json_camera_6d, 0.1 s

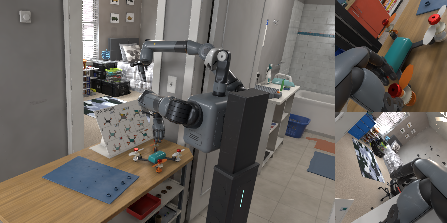R -158 -236 1767, 3 73 69, -26 -65 71, 96, tips 17 -13 122, 29 106 123, 6 107 125, -18 107 121. L -73 179 1758, -10 94 34, -35 -35 87, 33, tips 17 -22 123, 26 -72 125, 6 -71 124, -13 -40 67. Base. Camera 828, 8 -94 -32
{"right": {"position": [-0.158, -0.236, 1.767], "rotation": [-0.964, 0.204, -0.170, -0.263, -0.655, 0.708], "gripper": 0.096, "thumb": [0.017, -0.013, 0.122], "index": [0.029, 0.106, 0.123], "middle": [0.006, 0.107, 0.125], "ring": [-0.018, 0.107, 0.121]}, "left": {"position": [-0.073, 0.179, 1.758], "rotation": [-0.932, 0.026, -0.361, -0.346, -0.352, 0.870], "gripper": 0.033, "thumb": [0.017, -0.022, 0.123], "index": [0.026, -0.072, 0.125], "middle": [0.006, -0.071, 0.124], "ring": [-0.013, -0.040, 0.067]}, "base": [0.000, 0.000, 0.000]}

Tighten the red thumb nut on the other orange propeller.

{"right": {"position": [-0.158, -0.236, 1.766], "rotation": [-0.964, 0.205, -0.169, -0.263, -0.655, 0.708], "gripper": 0.096, "thumb": [0.017, -0.013, 0.122], "index": [0.029, 0.106, 0.124], "middle": [0.006, 0.107, 0.125], "ring": [-0.018, 0.107, 0.121]}, "left": {"position": [-0.074, 0.180, 1.758], "rotation": [-0.686, 0.182, -0.704, -0.720, -0.309, 0.622], "gripper": 0.033, "thumb": [0.017, -0.022, 0.123], "index": [0.025, -0.072, 0.125], "middle": [0.006, -0.072, 0.124], "ring": [-0.013, -0.041, 0.067]}, "base": [0.000, 0.000, 0.000]}
